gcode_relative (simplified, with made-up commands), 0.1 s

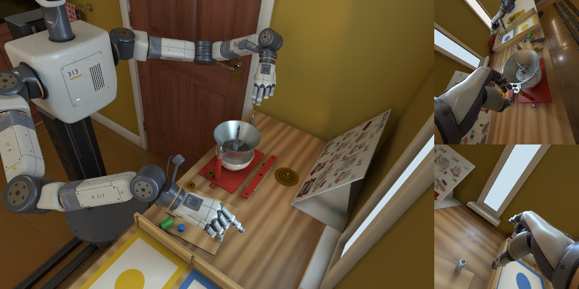R 793 -144 1021, 46 18 -87, 86 16 49, 72, tips 15 -12 123, 15 105 124, 6 43 75, -10 40 66, -21 39 60. L 621 360 1071, 5 -7 -100, -41 91 -8, 17, tips 15 -31 125, 24 -62 125, 7 -63 125, -10 -40 66, -22 -39 60. Base. Camera 960 -500 1686, -36 63 -69, 83 55 8

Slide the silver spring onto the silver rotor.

T1 G91 G1 X-5.9 Y4.6 Z-10.2 A4.2 B5.4 C-2.0 S71.4
